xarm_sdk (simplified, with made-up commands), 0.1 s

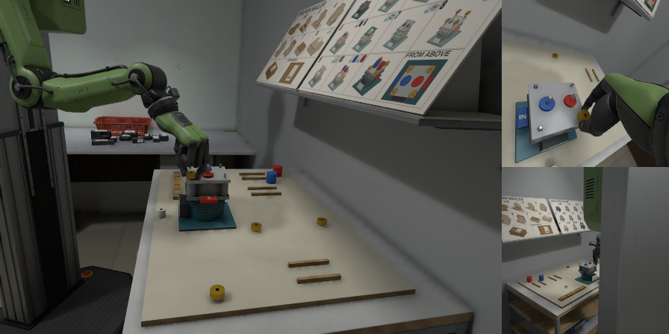R 592 -226 964, 2 5 -100, 96 -28 0, 8, tips 10 30 124, 17 62 125, 6 44 63, -10 42 56. Base. Camera 842 -850 1193, -17 94 -30, 98 20 7
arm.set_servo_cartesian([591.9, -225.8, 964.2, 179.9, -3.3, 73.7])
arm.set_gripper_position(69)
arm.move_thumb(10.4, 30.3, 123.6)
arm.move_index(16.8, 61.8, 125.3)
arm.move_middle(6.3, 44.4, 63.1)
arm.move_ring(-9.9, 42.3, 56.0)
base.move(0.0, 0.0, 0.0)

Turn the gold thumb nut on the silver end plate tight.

arm.set_servo_cartesian([590.9, -227.2, 964.2, 180.0, -8.7, 66.1])
arm.set_gripper_position(0)
arm.move_thumb(20.5, 50.3, 116.6)
arm.move_index(18.8, 42.4, 118.1)
arm.move_middle(6.3, 44.2, 63.1)
arm.move_ring(-9.9, 43.7, 55.4)
